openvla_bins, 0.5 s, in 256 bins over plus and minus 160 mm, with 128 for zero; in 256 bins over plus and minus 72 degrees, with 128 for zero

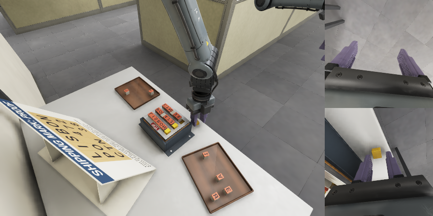R 150 52 665, 7 74 67, 91 -33 26, 34. L 671 -230 653, 2 67 74, 50 -65 57, 94. Camera 561, -2 -67 -74

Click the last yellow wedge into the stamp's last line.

127 132 130 174 111 142 91 128 128 128 128 128 128 255
